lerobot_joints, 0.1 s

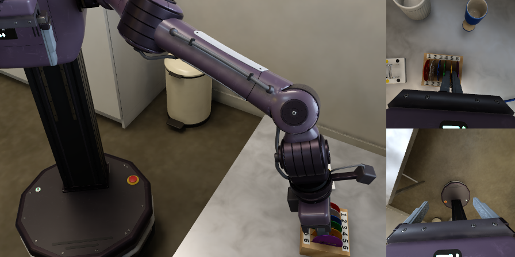R joints 148 1 -102 87 -84 58 173, 372 62 318, 0 0 -100, 0 -100 0, 110. L joints 103 10 119 50 50 31 87, 611 585 51, 11 32 -94, 94 -34 0, 4. Torso joints 665. Camera 1004 284 735, -71 10 -70, 13 99 0
{"right_j1.pos": 147.9, "right_j2.pos": 0.6, "right_j3.pos": -102.1, "right_j4.pos": 87.0, "right_j5.pos": -83.9, "right_j6.pos": 58.3, "right_j7.pos": 172.8, "right_grip.pos": 100, "left_j1.pos": 103.2, "left_j2.pos": 10.0, "left_j3.pos": 119.4, "left_j4.pos": 50.3, "left_j5.pos": 49.7, "left_j6.pos": 31.1, "left_j7.pos": 86.9, "left_grip.pos": 4, "t1.pos": 664.9}

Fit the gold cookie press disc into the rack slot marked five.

{"right_j1.pos": 147.9, "right_j2.pos": 0.7, "right_j3.pos": -102.0, "right_j4.pos": 87.1, "right_j5.pos": -83.9, "right_j6.pos": 58.3, "right_j7.pos": 172.9, "right_grip.pos": 100, "left_j1.pos": 104.4, "left_j2.pos": 9.8, "left_j3.pos": 119.1, "left_j4.pos": 50.7, "left_j5.pos": 50.4, "left_j6.pos": 31.8, "left_j7.pos": 86.8, "left_grip.pos": 14, "t1.pos": 665.0}
